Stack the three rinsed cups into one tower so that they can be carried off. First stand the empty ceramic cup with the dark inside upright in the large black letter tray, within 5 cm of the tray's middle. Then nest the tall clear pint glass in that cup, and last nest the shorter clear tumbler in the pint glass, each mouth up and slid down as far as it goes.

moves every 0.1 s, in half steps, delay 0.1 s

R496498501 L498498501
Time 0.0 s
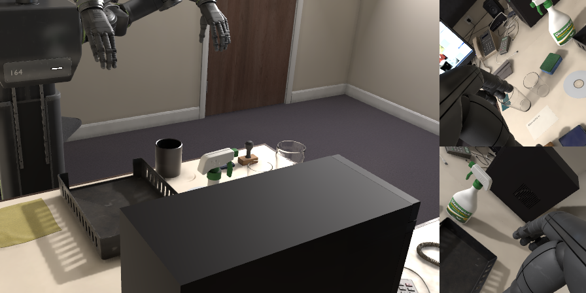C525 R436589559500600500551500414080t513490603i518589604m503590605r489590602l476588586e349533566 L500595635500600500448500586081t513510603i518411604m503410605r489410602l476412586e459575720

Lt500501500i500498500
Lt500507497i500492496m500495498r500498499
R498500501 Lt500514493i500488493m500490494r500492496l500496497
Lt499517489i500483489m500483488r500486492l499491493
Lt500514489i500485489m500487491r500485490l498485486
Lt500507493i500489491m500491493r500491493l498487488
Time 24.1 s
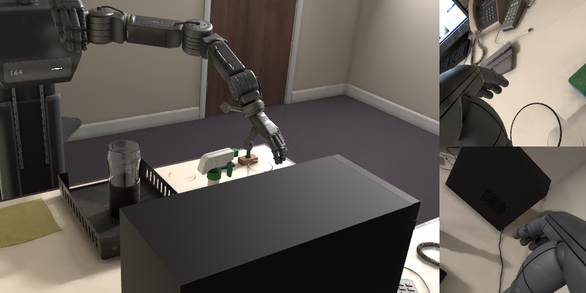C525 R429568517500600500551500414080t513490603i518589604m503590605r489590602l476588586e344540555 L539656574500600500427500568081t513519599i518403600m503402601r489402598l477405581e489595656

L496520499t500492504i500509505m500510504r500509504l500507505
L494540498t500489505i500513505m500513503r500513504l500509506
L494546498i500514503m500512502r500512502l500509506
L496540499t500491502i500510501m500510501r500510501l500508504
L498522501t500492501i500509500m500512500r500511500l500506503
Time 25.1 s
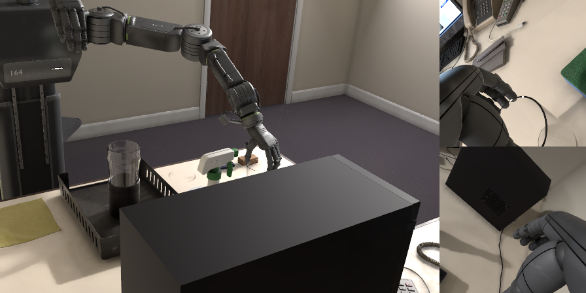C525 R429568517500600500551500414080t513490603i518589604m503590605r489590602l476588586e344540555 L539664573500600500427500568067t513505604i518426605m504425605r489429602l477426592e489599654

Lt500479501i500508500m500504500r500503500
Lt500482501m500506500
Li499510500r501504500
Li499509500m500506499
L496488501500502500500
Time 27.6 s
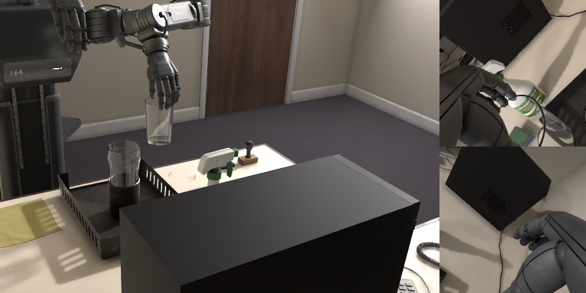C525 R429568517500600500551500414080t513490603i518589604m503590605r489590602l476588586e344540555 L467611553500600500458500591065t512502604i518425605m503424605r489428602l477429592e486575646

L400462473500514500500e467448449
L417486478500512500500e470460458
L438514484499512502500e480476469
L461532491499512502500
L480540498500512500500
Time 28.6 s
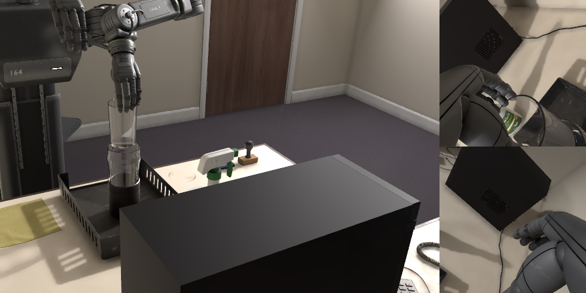C525 R429568517500600500551500414080t513490603i518589604m503590605r489590602l476588586e344540555 L447613547500600500472500596065t512502605i518425605m503424605r489428602l477429592e480565635

hold
L499508502
L499522502
L499536502
L499544502
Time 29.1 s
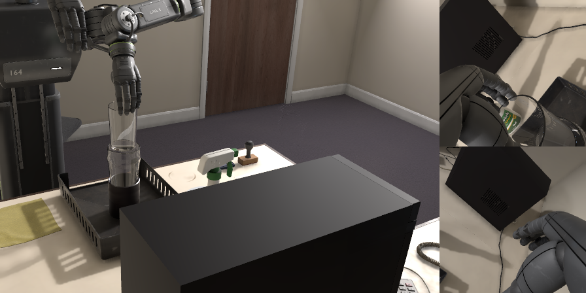C525 R429568517500600500551500414080t513490603i518589604m503590605r489590602l476588586e344540555 L447615547500600500472500596065t512502605i518425605m504424605r489428602l477429592e480566635

L499550502
L498554501e503520490
L498554501
L498554501
L498554501
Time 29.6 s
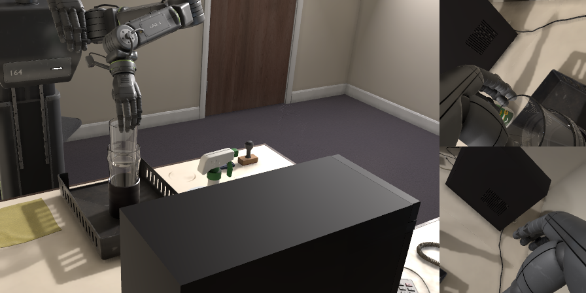C525 R429568517500600500551500414080t513490603i518589604m503590605r489590602l476588586e344540555 L447628547500600500472500596065t512502605i518425605m504424605r489428602l477429592e481572633

L498554501
L498548501
L497542503
L497532503
L497524503
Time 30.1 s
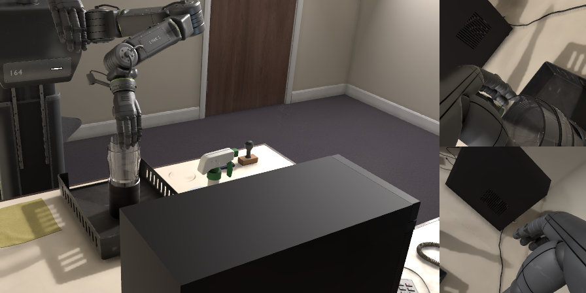C525 R429568517500600500551500414080t513490603i518589604m503590605r489590602l476588586e344540555 L447638547500600500472500596065t512502605i518425605m504424605r489428602l477429592e482577632

hold
L498504501t501483501
hold
hold
hold
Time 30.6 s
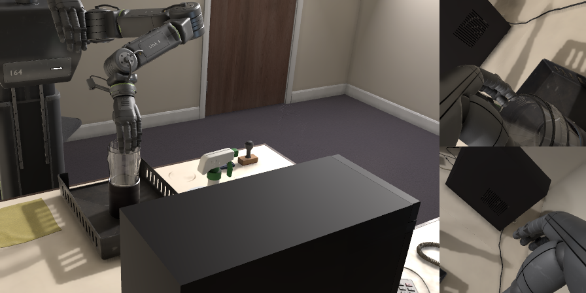C525 R429568517500600500551500414080t513490603i518589604m503590605r489590602l476588586e344540555 L447640547500600500472500596065t513502605i518425605m504424605r489428602l477429592e482578632

Lt500487501i499507500m500504500r500503500
L498494501t500496500i500502500m500501500r500501500
Lt500501500i500499500m500499500r500499500
L498492501t500501500i500499500m500498500r500498500l500498500
L498476501t500501500i500498500m500498500r500498500l500497500e498486501
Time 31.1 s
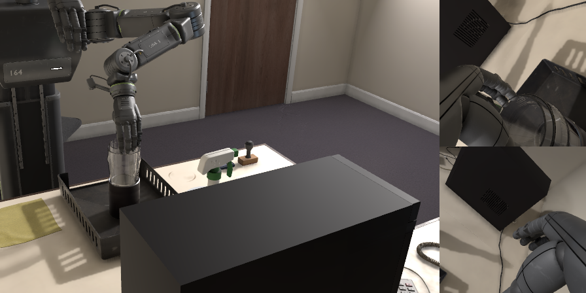C525 R429568517500600500551500414080t513490603i518589604m503590605r489590602l476588586e344540555 L447640547500600500472500596068t513503604i518424605m503423605r489427602l476428592e482578632

L499456504t500504500i500494500m500494500r500493500l500494499e496476505
L507432510t499509498i500488499m500489500r500485500l500488495e500466521
L520418524t499511496i500486497m500486498r500484498l500485492e505464539
L543426546t500507497r500488498l500488493e516476567
L562442568t500503498r500494498e523490592
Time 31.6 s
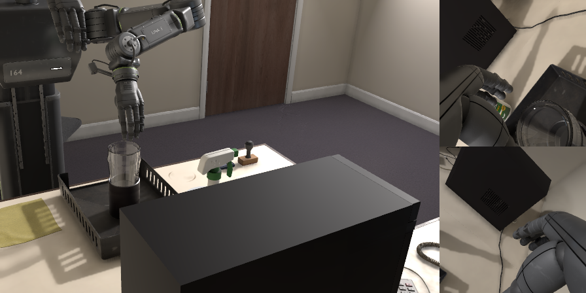C525 R429568517500600500551500414080t513490603i518589604m503590605r489590602l476588586e344540555 L450627551500600500472500596081t513514602i518409603m503408604r489409601l477413586e483572638

L579462581l499495497e525506607
L581472586
L573480577
L560484565l500499499
L536490540
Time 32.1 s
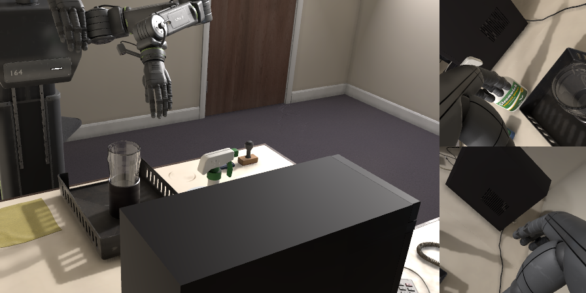C525 R429568517500600500551500414080t513490603i518589604m503590605r489590602l476588586e344540555 L465621566500600499472500596081t513514601i518408602m503406603r489407600l476408583e487574657

L517496520
hold
hold
Ll500501500
hold
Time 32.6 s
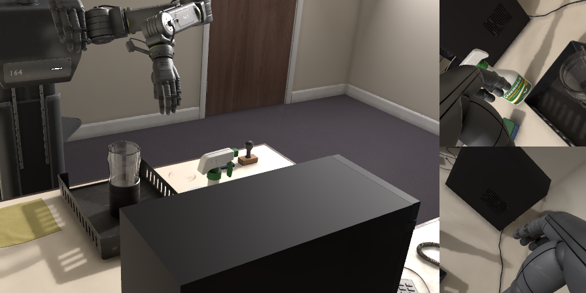C525 R429568517500600500551500414080t513490603i518589604m503590605r489590602l476588586e344540555 L469620569500600500472500596081t513514601i518408602m503406603r489407600l476408583e487576664

hold
Ll500500501
L496498501l500499500
hold
hold
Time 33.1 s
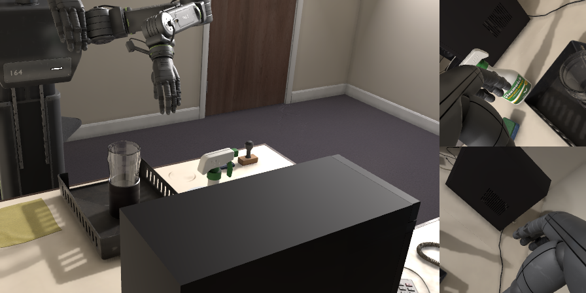C525 R429568517500600500551500414080t513490603i518589604m503590605r489590602l476588586e344540555 L469620569500600500472500596081t513514601i518408602m503406603r489407600l476410584e487576664

Ll500499499
hold
hold
Ll500499499
hold
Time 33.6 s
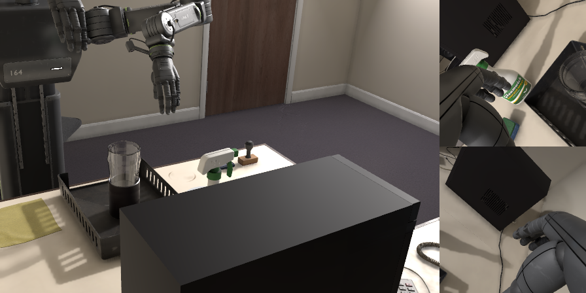C525 R429568517500600500551500414080t513490603i518589604m503590605r489590602l476588586e344540555 L469620569500600500472500596081t513514601i518408602m503406603r489407600l477412585e487576664

hold
Ll500499499
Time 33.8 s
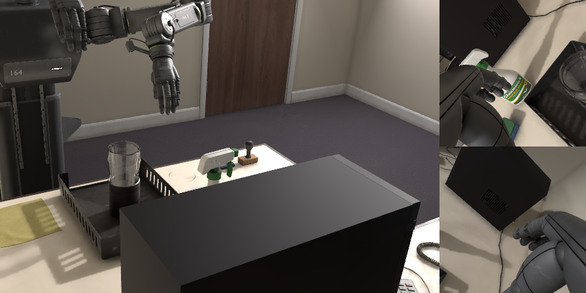C525 R429568517500600500551500414080t513490603i518589604m503590605r489590602l476588586e344540555 L469620569500600500472500596081t513514601i518408602m503406603r489407600l477412586e487576664

hold
hold
Ll499497498
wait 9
Ll500498499
hold
hold
Ll499497498
Ll499497498
Ll499497498
done
